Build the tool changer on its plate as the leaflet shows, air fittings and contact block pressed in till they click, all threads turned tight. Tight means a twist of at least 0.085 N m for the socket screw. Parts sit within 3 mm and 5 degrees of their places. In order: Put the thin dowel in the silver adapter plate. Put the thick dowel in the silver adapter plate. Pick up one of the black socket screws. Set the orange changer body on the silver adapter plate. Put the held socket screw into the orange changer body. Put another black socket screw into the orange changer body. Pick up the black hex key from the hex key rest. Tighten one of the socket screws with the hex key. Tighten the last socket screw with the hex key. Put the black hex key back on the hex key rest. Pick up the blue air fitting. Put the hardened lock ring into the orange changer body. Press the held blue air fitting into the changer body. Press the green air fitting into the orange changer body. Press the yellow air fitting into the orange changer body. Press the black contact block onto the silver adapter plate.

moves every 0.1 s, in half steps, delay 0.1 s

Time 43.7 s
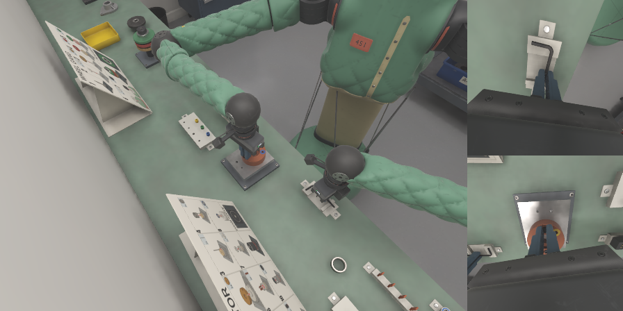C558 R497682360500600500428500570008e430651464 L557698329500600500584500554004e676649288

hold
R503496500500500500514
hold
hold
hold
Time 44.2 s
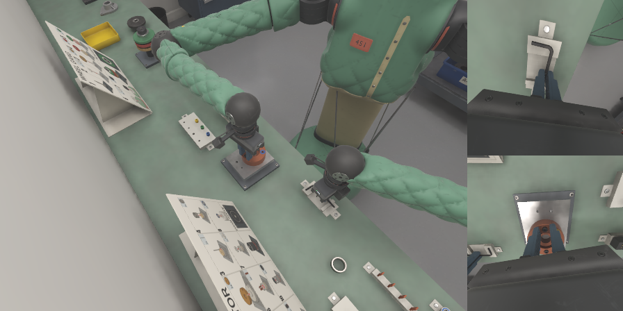C558 R497682360500600500428500570022e430651464 L557698329500600500584500554004e676649288

R506486503499500499500 L503484500
R510466504496500496500 L501462501
R521446510486504489500 L493436513504500504500e492474494
R537430517472508477500 L480416528513498510500
R548422526462512467503 L461412546524498516500
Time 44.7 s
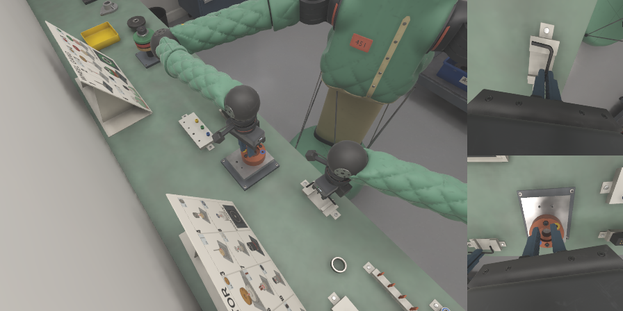C558 R499676361504600495429507570022e429649466 L556691330499600502584500554004e675646287

R556416529457512461500 L443424564534498523500
R559416529455512460500 L430436574541498527500
R558418528455512460500 L425440578543498530500
R549428522461510466500e505488588 L425442578545496532500
R539440517468508473500 L425442578545496532500
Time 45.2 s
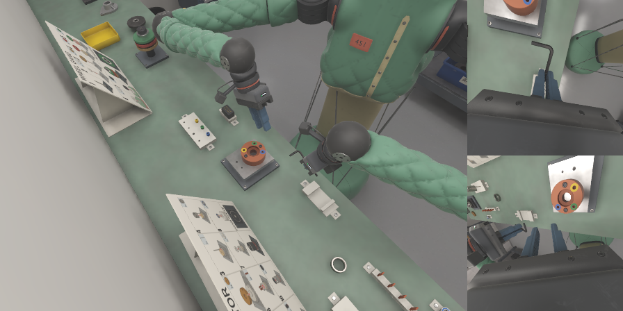C558 R513655369533584457447554565025e428647491 L541671346478593531583501556004e667649287

R530466507479504481500 L435448568541496527500
R524498493 L447458557534498523500
R520520480 L467472535521498516500
R519526476 L487488513
R520524478 L499496504503500503500
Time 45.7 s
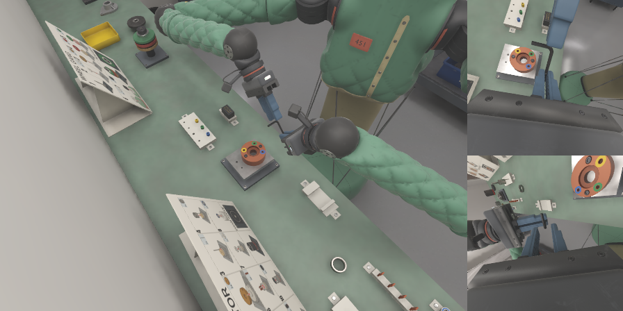C558 R520649369542571443458571557025e429647498 L525659363459572556581500559004e658662290

R520522480500502500500
R516516485500502500475
R509508494
hold
hold
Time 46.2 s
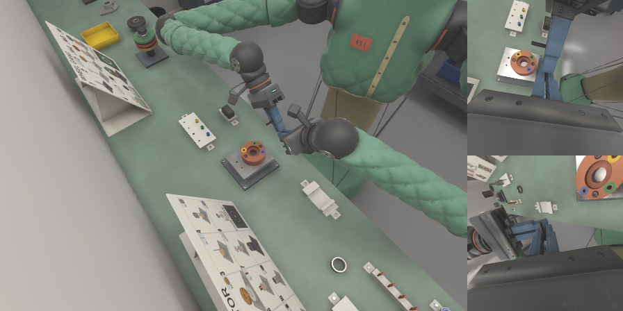C558 R524655364541571443459571558005e429652492 L524659363458571557581500558005e658663291

hold
hold
hold
L504498501500500500520
hold
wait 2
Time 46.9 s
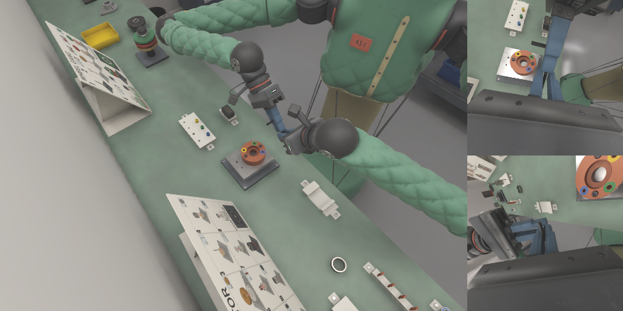C558 R524655364541571443459571557004e429652492 L524659363459571557581500558021e658663291

L504494499
L511480486
L523464472
L532458461
R503498500500496503500 L540462452
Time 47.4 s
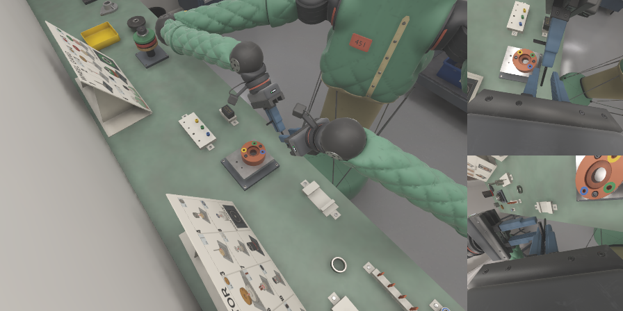C558 R524655364541571443459571557004e429652492 L527654359458571557581500558024e660661290

R496504504504478516500 L549474438
R489510508508458528500 L555488427
R481514510514436543500 L559496420
R474518514518420553500 L559496423
R469520517519412560500 L550498434
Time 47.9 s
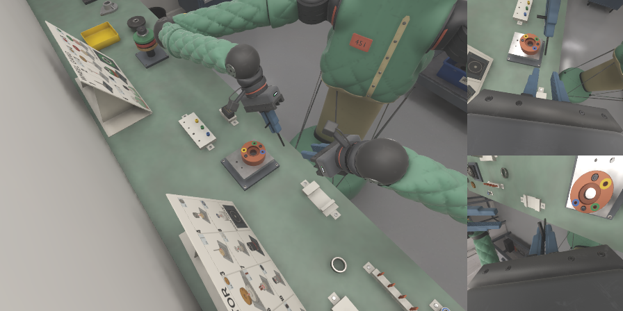C558 R520658366540584463426553540004e428651485 L540650341458571557581500558024e677658290

R464518515520412561500e503476397 L540498450
R466514514519418557500 L524496473
R472512511515430550500
R477516508511448537500e502474453
R483518505507466524500e500464475
